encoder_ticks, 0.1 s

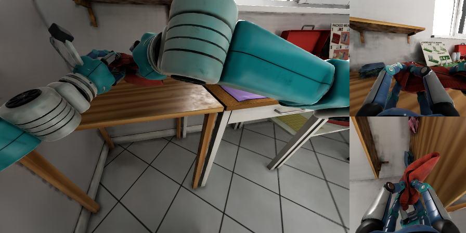R joints 47 24 -62 118 -17 -77 -66, 498 -4 927, 92 30 -25, -38 62 -68, 8, tips 0 -11 124, 11 0 125, 0 11 124, -11 0 125. L joints 24 24 -42 105 122 29 39, 549 75 924, 90 -40 20, -41 -59 69, 7, tips 0 10 124, 12 0 124, 0 -11 125, -11 0 124. Torso joints 391. Base. Head -11 37. Camera 162 -17 996, 78 -16 -60, -20 -98 0
2585,2315,1340,3394,1850,1171,1296,8,0,-11,124,11,0,125,0,11,124,-11,0,125,2319,2316,1569,3247,3431,2372,2494,7,0,10,124,12,0,124,0,-11,125,-11,0,124,391,0,0,2048,1918,2471

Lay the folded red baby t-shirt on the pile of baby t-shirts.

2577,2302,1342,3397,1823,1119,1299,0,0,6,114,-15,0,109,0,-13,110,14,0,109,2344,2311,1577,3206,3416,2289,2543,0,0,-7,114,-11,0,110,0,15,109,11,0,109,391,0,0,2048,1917,2471
